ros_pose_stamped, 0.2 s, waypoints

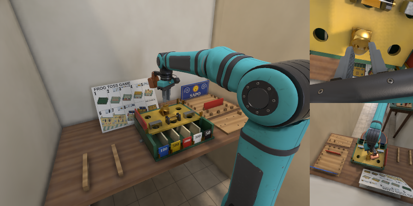R 615 -45 1001, 0 1 -100, -42 91 1, 27. Base. Camera -72 333 1354, 83 -36 -43, -43 -90 -6
pose: {position: {x: 0.6147, y: -0.0455, z: 1.0008}, orientation: {x: -0.218, y: 0.976, z: 0.004, w: 0.003}}
gripper: {position: 0.0269}
base: {forward: 0.0000, left: 0.0000, turn_left: 0.000}

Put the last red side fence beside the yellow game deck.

pose: {position: {x: 0.6201, y: -0.1104, z: 0.9937}, orientation: {x: -0.298, y: 0.955, z: 0.000, w: -0.001}}
base: {forward: 0.0000, left: -0.0001, turn_left: 0.000}
